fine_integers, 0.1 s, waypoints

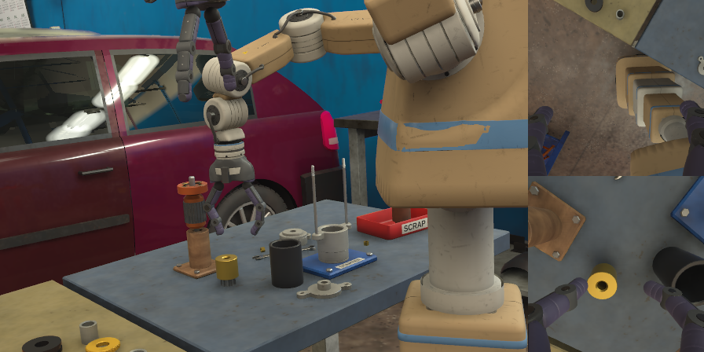R 445 -178 112, -1 0 -100, -100 -3 1, 57, tips 0 -37 146, 0 36 146. L 301 240 426, 0 0 -100, 0 -100 0, 126, tips 0 75 146, 0 -74 147. Base. Camera -31 1020 470, 32 -93 -19, -95 -31 -7
44532,-17787,11168,22476,-21814,-79,5712,0,-3726,14597,0,3645,14649,30099,24013,42614,-31400,5,8,12610,0,7456,14602,0,-7406,14654,0,0,0

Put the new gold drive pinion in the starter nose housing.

46323,-14890,9568,22537,-21855,-4,5734,0,-3714,14598,0,3724,14653,30032,24112,42616,-31407,5,1,12610,0,7457,14601,0,-7406,14654,27,58,14
